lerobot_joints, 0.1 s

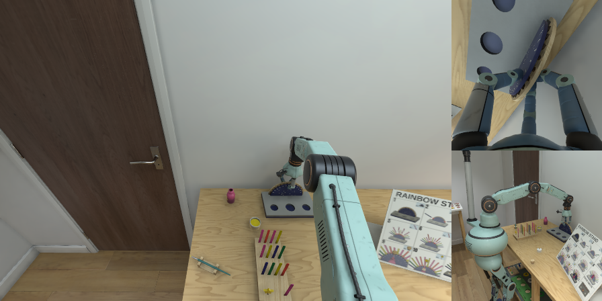R joints 27 64 49 2 63 -9, 610 -309 101, 1 -1 -100, 95 -31 1, 10, tips 0 -14 145, 10 10 143, -1 10 145. Torso joints 317. Base. Head -15 35. Camera 56 186 787, 79 -22 -57, -27 -96 0
{"j1.pos": 26.6, "j2.pos": 63.7, "j3.pos": 48.7, "j4.pos": 2.2, "j5.pos": 63.0, "j6.pos": -9.3, "grip.pos": 7, "thumb_x.pos": 0.0, "thumb_y.pos": -14.3, "thumb_z.pos": 145.1, "index_x.pos": 10.1, "index_y.pos": 9.8, "index_z.pos": 143.2, "middle_x.pos": -0.7, "middle_y.pos": 9.9, "middle_z.pos": 145.1, "t1.pos": 317.0, "forward.pos": 0.0, "left.pos": 0.0, "turn_left.pos": 0.0, "pan.pos": -15.5, "tilt.pos": 34.8}

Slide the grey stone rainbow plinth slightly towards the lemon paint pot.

{"j1.pos": 27.5, "j2.pos": 60.6, "j3.pos": 55.3, "j4.pos": 2.2, "j5.pos": 60.0, "j6.pos": -8.7, "grip.pos": 10, "thumb_x.pos": 0.0, "thumb_y.pos": 10.6, "thumb_z.pos": 128.7, "index_x.pos": -6.0, "index_y.pos": -8.6, "index_z.pos": 129.2, "middle_x.pos": 16.9, "middle_y.pos": -17.6, "middle_z.pos": 124.1, "t1.pos": 316.8, "forward.pos": 0.1, "left.pos": 0.0, "turn_left.pos": 0.0, "pan.pos": -15.5, "tilt.pos": 34.8}
